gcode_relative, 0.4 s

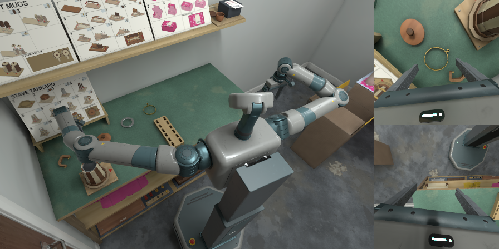R 337 -447 296, 0 0 -100, 0 100 0, 128. L 610 706 89, -1 -1 -100, -94 33 1, 124. Base. Camera -314 458 1226, 55 -29 -78, -41 -91 6

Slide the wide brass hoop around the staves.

T1 G91 G1 X-0.5 Y0.4 Z0.3
T2 G91 G1 X0.6 Y0.6 Z-17.3
